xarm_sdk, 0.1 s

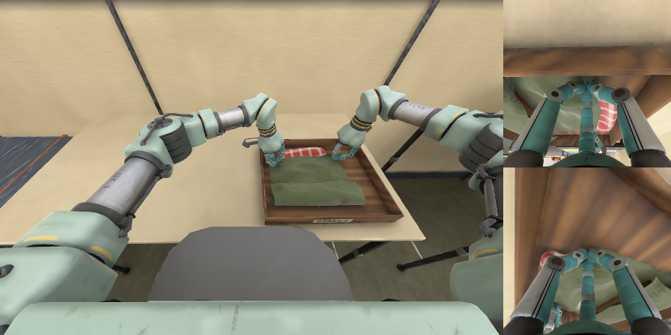R 579 -351 33, 0 11 -99, -100 0 0, 0, tips 0 -8 148, 4 6 147, -6 6 149. L 563 -97 25, 0 -26 -97, 87 48 -13, 0, tips 0 9 147, 7 -6 148, -2 -2 146. Base. Head 0 50. Camera 104 -2 532, 64 0 -77, 0 -100 0
right.set_servo_cartesian([579.4, -350.6, 33.0, -179.8, 6.1, -90.2])
right.set_gripper_position(0)
right.move_thumb(0.0, -7.6, 148.5)
right.move_index(4.5, 5.7, 147.2)
right.move_middle(-6.3, 6.3, 149.2)
left.set_servo_cartesian([562.7, -97.3, 25.4, -172.3, 13.1, 120.7])
left.set_gripper_position(0)
left.move_thumb(0.0, 8.8, 147.5)
left.move_index(7.3, -6.2, 147.5)
left.move_middle(-2.4, -1.9, 146.0)
base.move(0.0, 0.0, 0.0)
head.move(-0.1, 49.9)

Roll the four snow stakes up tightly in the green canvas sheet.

right.set_servo_cartesian([572.8, -350.6, 53.2, -179.8, 6.1, -90.2])
right.set_gripper_position(38)
right.move_thumb(0.0, 8.1, 140.5)
right.move_index(-9.5, -5.6, 137.2)
right.move_middle(12.1, -7.6, 136.2)
left.set_servo_cartesian([556.2, -98.3, 45.8, -172.3, 13.1, 120.7])
left.set_gripper_position(8)
left.move_thumb(0.0, -4.7, 140.4)
left.move_index(-8.3, 4.9, 137.5)
left.move_middle(10.3, 6.0, 137.2)
base.move(0.0, 0.1, 0.0)
